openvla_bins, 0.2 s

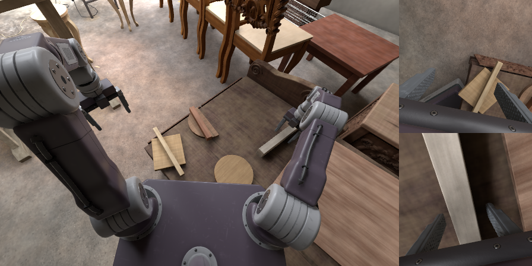R 438 10 888, -14 59 79, 59 70 -41, 75. L -326 -58 648, 0 51 86, 74 -57 35, 110. Camera 1165, 0 -51 -86

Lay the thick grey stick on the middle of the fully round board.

128 128 128 128 128 128 81 128 128 128 128 128 128 255
